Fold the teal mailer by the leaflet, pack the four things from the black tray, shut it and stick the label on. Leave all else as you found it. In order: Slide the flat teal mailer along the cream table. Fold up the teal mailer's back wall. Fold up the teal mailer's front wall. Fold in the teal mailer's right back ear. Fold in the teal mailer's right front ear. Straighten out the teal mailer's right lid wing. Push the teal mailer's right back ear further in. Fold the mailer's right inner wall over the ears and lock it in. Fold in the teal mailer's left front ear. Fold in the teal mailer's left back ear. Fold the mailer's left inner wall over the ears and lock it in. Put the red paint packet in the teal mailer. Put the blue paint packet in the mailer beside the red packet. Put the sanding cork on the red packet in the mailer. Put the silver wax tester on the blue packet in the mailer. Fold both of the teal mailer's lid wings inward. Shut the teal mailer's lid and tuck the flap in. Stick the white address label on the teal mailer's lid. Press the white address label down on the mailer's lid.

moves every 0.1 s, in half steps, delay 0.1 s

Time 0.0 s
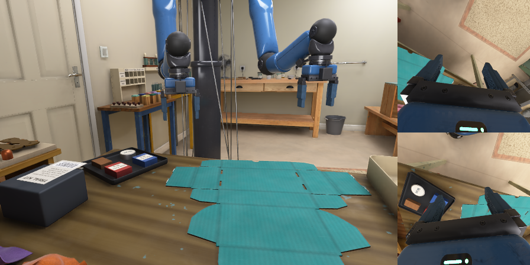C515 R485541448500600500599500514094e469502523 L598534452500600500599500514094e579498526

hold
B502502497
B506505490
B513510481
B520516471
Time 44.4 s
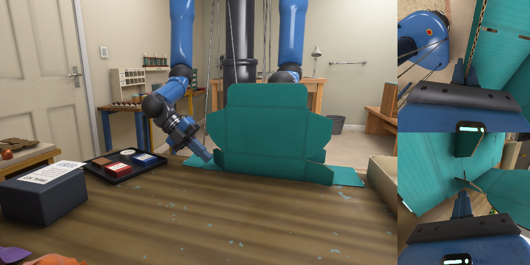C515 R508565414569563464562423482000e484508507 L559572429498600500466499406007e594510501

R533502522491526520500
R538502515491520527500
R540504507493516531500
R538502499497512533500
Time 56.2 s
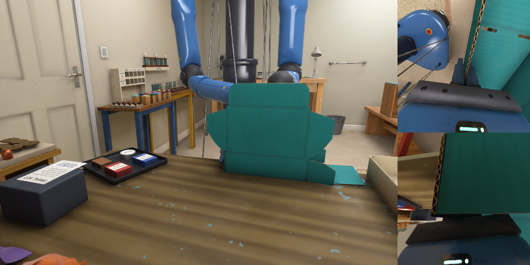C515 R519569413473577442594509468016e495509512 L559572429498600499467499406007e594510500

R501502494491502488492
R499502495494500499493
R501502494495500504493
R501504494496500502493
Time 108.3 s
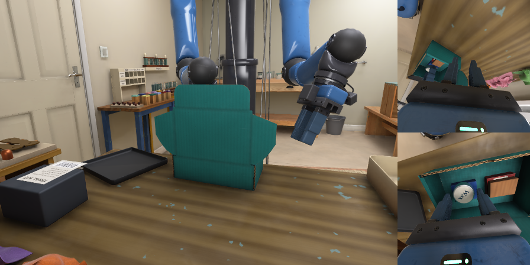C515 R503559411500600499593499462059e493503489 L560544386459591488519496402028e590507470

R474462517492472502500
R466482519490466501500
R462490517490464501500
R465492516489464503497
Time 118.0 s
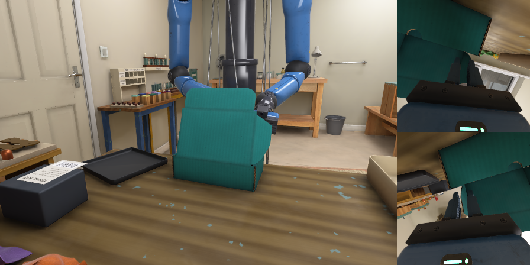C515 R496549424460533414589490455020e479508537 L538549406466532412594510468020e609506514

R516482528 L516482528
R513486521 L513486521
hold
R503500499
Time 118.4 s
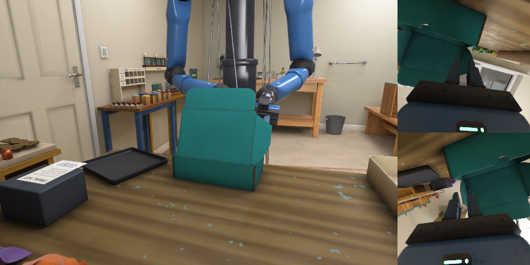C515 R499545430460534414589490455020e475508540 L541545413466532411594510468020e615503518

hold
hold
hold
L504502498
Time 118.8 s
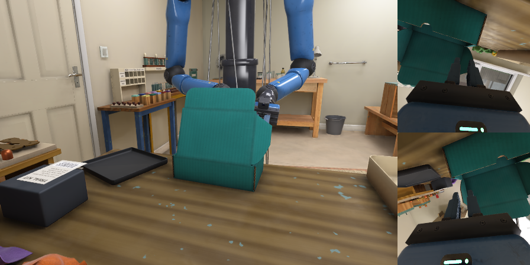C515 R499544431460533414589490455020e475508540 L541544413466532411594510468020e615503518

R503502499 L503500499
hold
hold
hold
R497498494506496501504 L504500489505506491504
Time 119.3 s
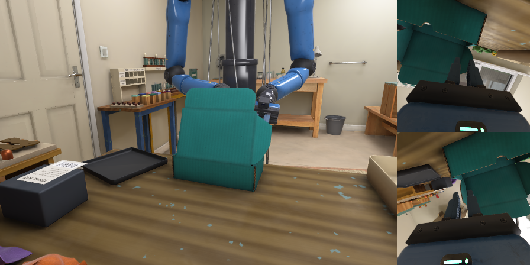C515 R499544431460533414589490455020e474507540 L541544413466532411594510468020e616503519

R494492490513494501500 L507494483506512485500
R494490490514494499500 L507490481507514483500
R494490490517492498500 L507490481507516483500
R493490489517492498500 L508488479508516482500
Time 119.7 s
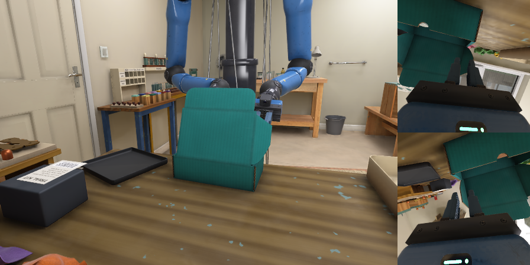C515 R498542429463540416590493458024e475507541 L542543411464538415592503462020e613503521

R492490486517492498500 L506488478509518480500
R492488486521492500500 L504488477510522478500
R491484483523490500500 L505486475511524477500
R491484483523490500500 L505484475511524477500
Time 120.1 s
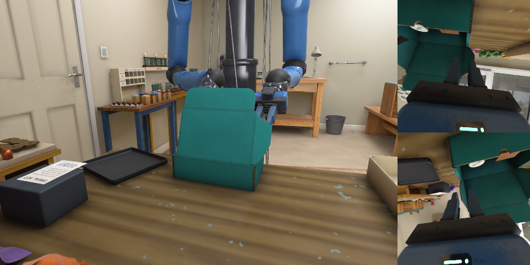C515 R496539427469552420593498463024e477507542 L542539407459550424586493449024e606505521

R491484483523490500500 L505486475510524476500
R491484483523490500500 L507488476511524474500
R490484482523490500500 L507486476512524475500
R490484482526490499500 L505486475512524475500
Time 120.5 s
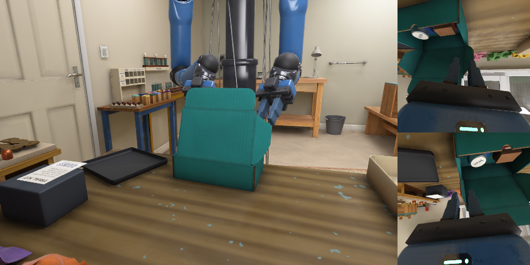C515 R494535424476565428595503471024e482509538 L543535403456563436573483434024e599508513

R490486482523490500500 L505488475511522474500
R492498479519490499500 L504488477511522474500
R492510474512494500500 L503492476511522477500
R493520473506498501500 L495510474508514486500
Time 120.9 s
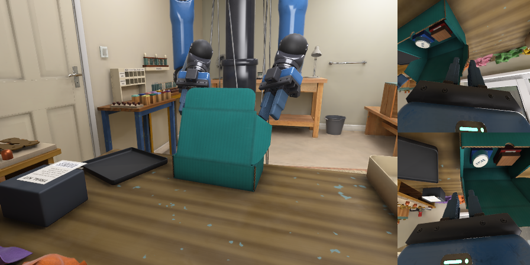C515 R491532421481577439598507479024e486510529 L543532398460576449556476420024e593510499

R494528475 L484528472504506493500
R495530474 L479538472
R495526476 L482536475
R497516485 L489524487
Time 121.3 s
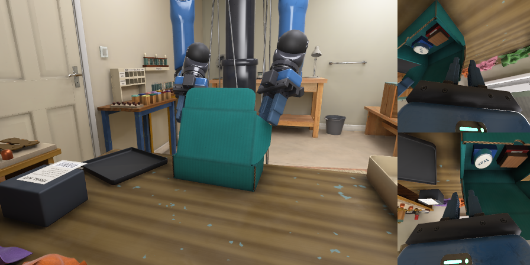C515 R489537415482579441598508480024e488510525 L540536392462581455548475416024e590510490

hold
hold
R503502499500500500476 L504502498500500500476
hold
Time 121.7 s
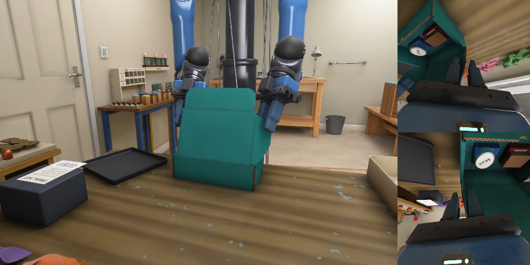C515 R489539413482578441598508480024e488510523 L539538391462581455548475416024e590510489

hold
hold
hold
hold
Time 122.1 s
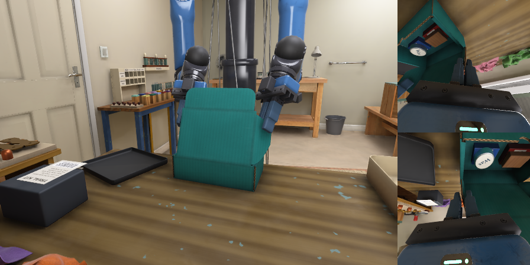C515 R489539413482578441598508480007e488510524 L539538391462581455548475416003e590510489

R501502498500502500500 L501502498501496503500
R502502497499506497500 L500504500503484506500
R504502498498510496500 L496504502504474509500
R504502498498510496500 L495504504505470512500
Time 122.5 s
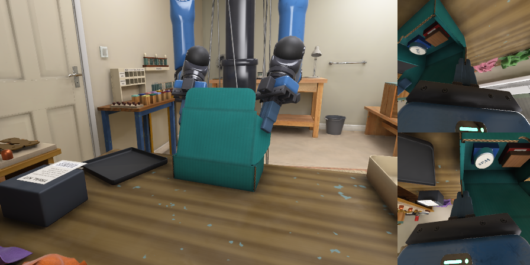C515 R489539413481578441597507478002e488510523 L539539391463581454553477418002e590510489

R504504498499510495500 L497504505506468513500
R505502496499512495500 L497504505506468513500
R504502498499512495500 L496504502505468512500
R504502498498512496500 L495504501505468512500
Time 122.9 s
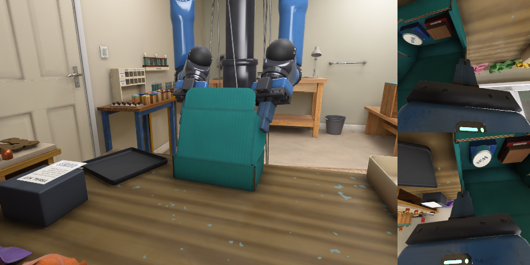C515 R490539413479578441595503470002e488510522 L537539393468579448573486433002e591510492

R505502496498512496500 L496504502505468515500
R505502496499512495500 L496504502506468513500
R504502498499512495500 L495502501506468513500
R502502497499512495500 L494502499504468514500
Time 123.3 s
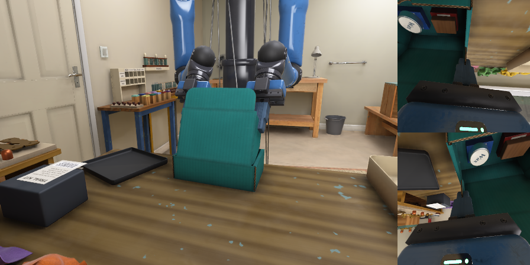C515 R491539413476578442592500462002e488510521 L536539394474579444588496453002e591510493

R502504497499510495500 L496502500504468514500
R504504498499512495500 L496502500506468513500
R505506499496512495500 L496504500502472513500
R505512503486510501500 L502512504488488512500
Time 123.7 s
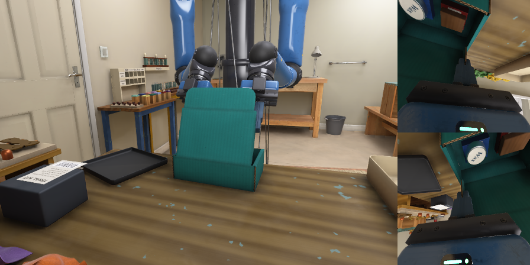C515 R491539413474578443589496454002e489510520 L534539394481579442597505475002e590510492

R507518511475508506500 L510518511476504509500
R509520517472504509500 L513520513471508506500
R507522516472502512500 L513522513470508508500
R505524512471498513500 L513524510470508508500
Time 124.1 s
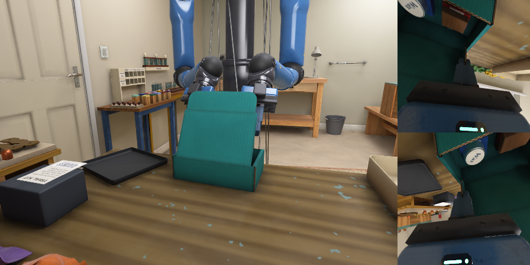C515 R492542415467567433586492450002e486510527 L535541397477568430597509476002e596510501

R503526511473496514500 L511524509470506508500
R503526511473498514500 L510526506471502511500
R504526509472500512500 L510526506472500512500
R504524509476500509500 L509522505476500509500
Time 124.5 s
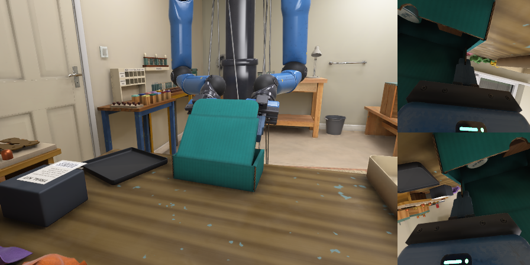C515 R493546417463547420588492454002e483509534 L537546399469548418595509470002e603508510

R503520506480500507500 L508518502480500507500
R502518504483500506500 L506518501484500507500
R500510500495500504500 L504510498495500501500
R498498496510498499500 L502498492508500495500
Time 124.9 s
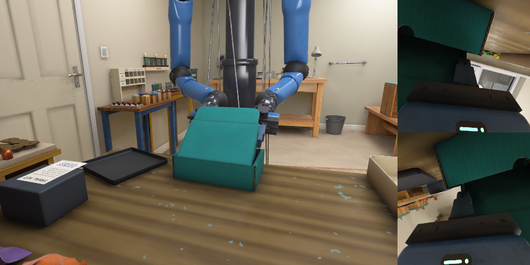C515 R494550419460532414589490456002e481509535 L537550401466532411594509468002e605507511

R496490495516496496500 L502490489514502492500
R497490494518496497500 L504488489516504489500
R496486491524496495500 L505484484521504484500
R494482490531494495500 L503480483526506483500
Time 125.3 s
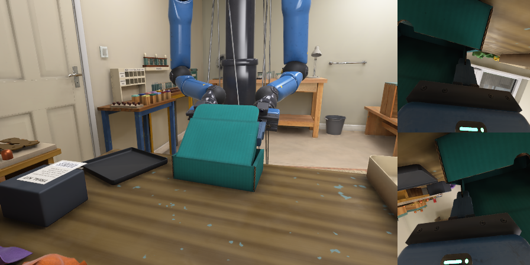C515 R493548418463541417590494457002e482509536 L537548400467541415594506466002e604507511

R492480486534492494500 L502480480528508479500
R492480486534490494518 L500480479526510480518
R494488490521492496500 L502488485517506487500
hold
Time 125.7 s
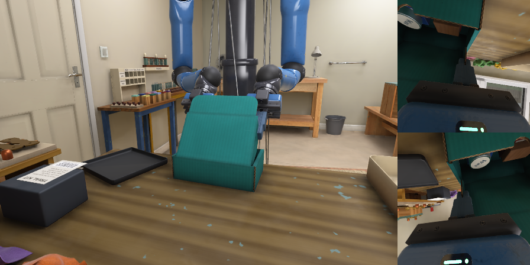C515 R492543416470562427592500462002e485509533 L537543398469562428592500460002e599509506

hold
L503502499
R504502498
R504502498 L503502499
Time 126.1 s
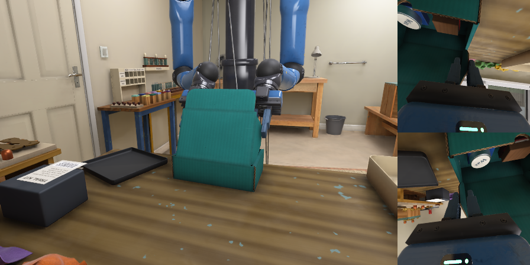C515 R491542416471564429593500463020e485509532 L537542397470565430592499460020e598509504

R507494509 L508494507
R511482520 L512482519
R514474527 L514476527
R514476527 L514476527
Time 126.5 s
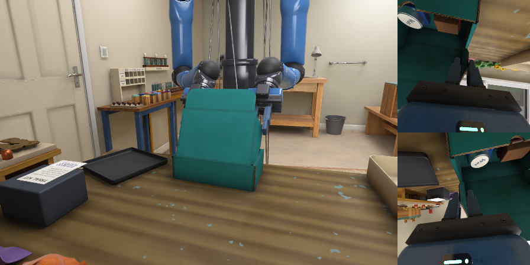C515 R492540418471564429593500463020e484509534 L538540399470565430592499460020e600509507

R514476527 L514476527
R514478524 L514478524
R508488514 L509488512
L506498501
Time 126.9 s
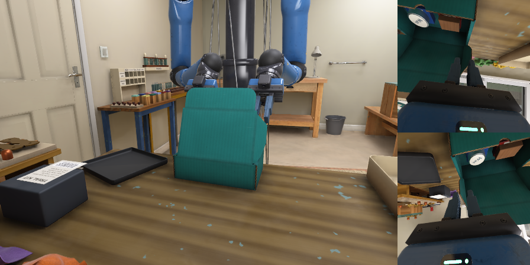C515 R495534425471564429593500463020e482509537 L540534406470564430592499460020e603507512

hold
hold
hold
hold
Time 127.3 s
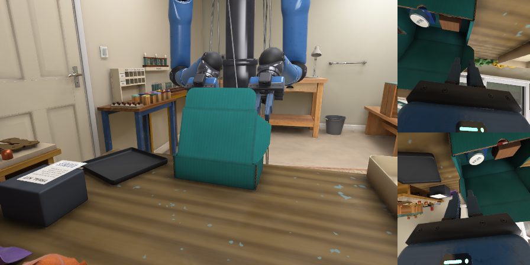C515 R496534426471564429593500463020e481509538 L541533407470565430592499460020e604507512

R486510508509494489480 L504502493500510496504
R471518518515486474500 L509502489498520492500
R466520522515484470500 L511500485499522490500
R470518519515484470500 L510502487499522490500
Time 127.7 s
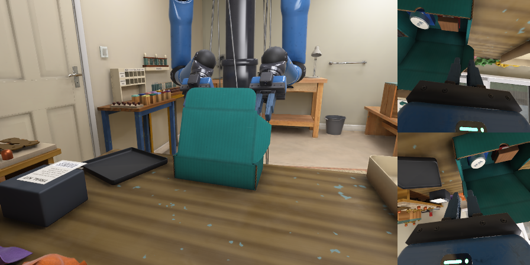C515 R492535428481570432594494468020e482508542 L542533406467565431588496453020e602507513

R471518513517484471500 L510502487499522490500
R473518507517484471500 L513502487499522490500
R474518496515484470500 L514502485499522490500
R476516486515484470500 L511504485500522488500
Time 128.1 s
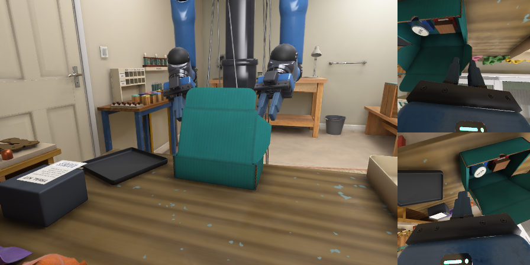C515 R485539432507580440594475477000e489508543 L543533404461567437579488439024e599508511

R477516472517482471500 L510502487500522488500
R477516461517482471500 L510502487499522490500
R478514450517484468500 L508504486498522492500
R480514444517484471500 L505508484496520495500
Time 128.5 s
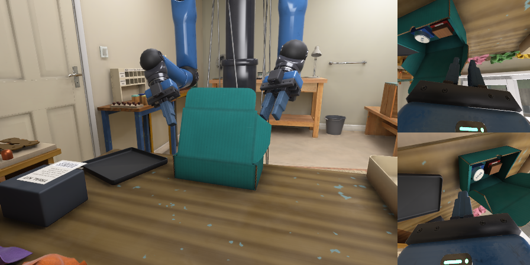C515 R479542427533581452588456485000e489510526 L545533401456570443566482427024e596509508

R479514441517484471500 L499516481492516502500
R479514441517484471500 L492522479488510512500
R478514443517484471500 L484524479487506518500
R480516444516484472500 L486524480487504518500
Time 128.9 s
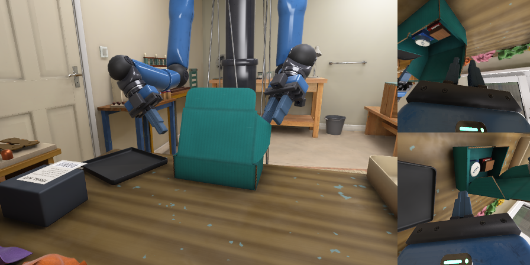C515 R474545414557576468577437489000e478507503 L544535398448565445557478421024e594509506

R482514448515486474500 L488524481488504516500
R485512454513488478500 L489522484490504513500
R488512465510492483500 L494516487491502511500
R494508483506496490500 L498510492
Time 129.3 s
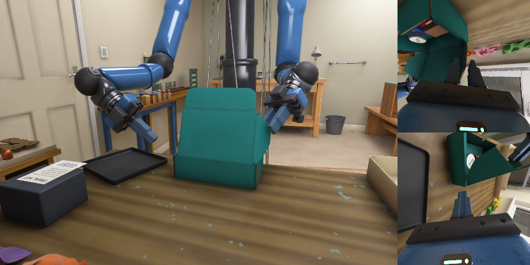C515 R470547403574565483564424490000e465496481 L541540394439554442557478421024e594509505

R499504495 L502506497
hold
R503504499 L503502499502500501476
hold
